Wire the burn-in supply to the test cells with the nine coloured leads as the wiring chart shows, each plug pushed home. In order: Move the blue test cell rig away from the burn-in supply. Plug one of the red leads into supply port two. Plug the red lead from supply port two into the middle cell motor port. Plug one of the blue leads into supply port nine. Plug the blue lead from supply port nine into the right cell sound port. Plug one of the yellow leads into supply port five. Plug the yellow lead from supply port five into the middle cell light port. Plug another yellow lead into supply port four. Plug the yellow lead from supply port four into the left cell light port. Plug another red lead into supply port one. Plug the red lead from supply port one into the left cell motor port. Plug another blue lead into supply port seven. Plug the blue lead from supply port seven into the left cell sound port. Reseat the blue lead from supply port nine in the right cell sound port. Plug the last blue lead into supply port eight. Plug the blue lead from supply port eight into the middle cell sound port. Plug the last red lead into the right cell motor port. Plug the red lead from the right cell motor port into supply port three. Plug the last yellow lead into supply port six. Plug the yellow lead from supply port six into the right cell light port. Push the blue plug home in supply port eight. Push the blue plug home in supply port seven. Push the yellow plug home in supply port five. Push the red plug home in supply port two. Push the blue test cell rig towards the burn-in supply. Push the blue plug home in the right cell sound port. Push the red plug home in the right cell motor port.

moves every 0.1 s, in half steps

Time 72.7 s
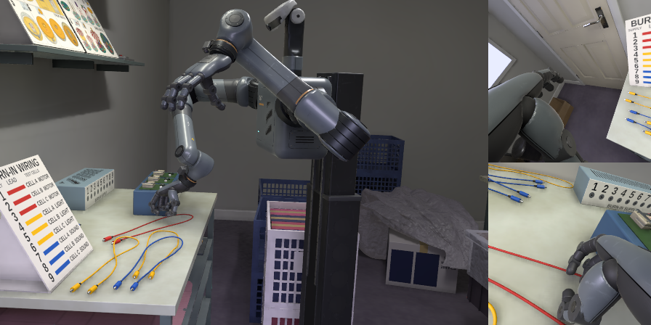C509 R438612671489595469415507553010t517528608i526565609m506543575r487540567e447507734 L475516540500600500563500577096t517537606i532370606m506369607r479369603e558525536

hold
R500492500
R500484500
R502478501
R503478499
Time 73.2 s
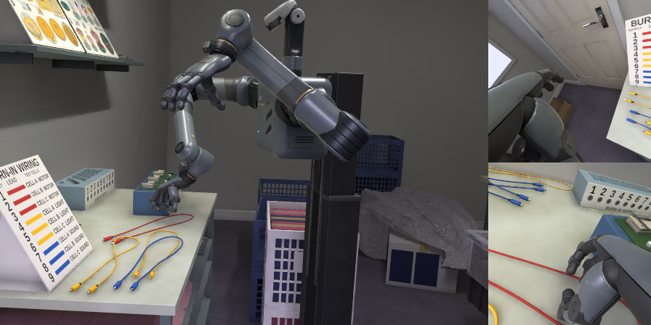C509 R438609671489595470416507553010t517528608i526565609m506543575r487540567e447505735 L475516540500600500563500577096t517537606i532370606m506369607r479369603e558525536

R501484498
hold
hold
hold
hold
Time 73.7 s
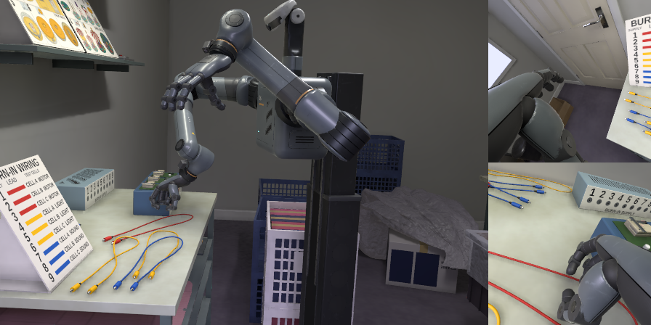C509 R439607671489595470415507553010t517528608i526565609m506543575r487540567e447504735 L475516540500600500563500577096t517537606i532370606m506369607r479369603e558525536

hold
R506478519
R511458537
R513452541e522450542
R514458536e523458537
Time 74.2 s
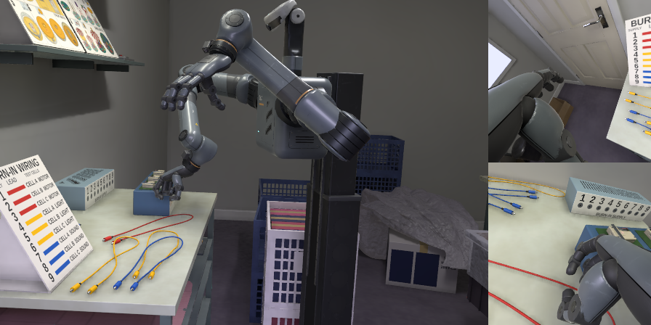C509 R441599678489594469415507553010t517528608i526565609m506543575r487540567e451497742 L475515540500600500563500577096t517537606i532370606m506369607r479369603e558525536

R508474520
R503492507
hold
hold
B499500500
